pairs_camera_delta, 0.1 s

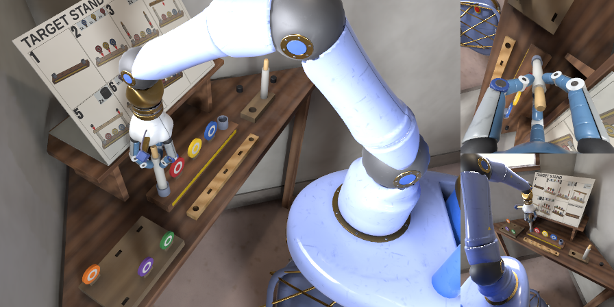R -164 15 882, -2 66 75, -85 -41 34, 15, tips 0 -14 145, 15 9 145, -13 8 145. Base. Camera 1620, -1 -66 -75

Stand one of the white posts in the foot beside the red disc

position x=+0 y=+3 z=+3 rotation rx=+0.0 ry=-0.1 rz=+0.1 grip=+7 thumb thumb_x=+0 thumb_y=+26 thumb_z=-18 index index_x=-33 index_y=-21 index_z=-29 middle middle_x=+33 middle_y=-17 middle_z=-27 | base forward=+0 left=+0 turn_left=+0.0
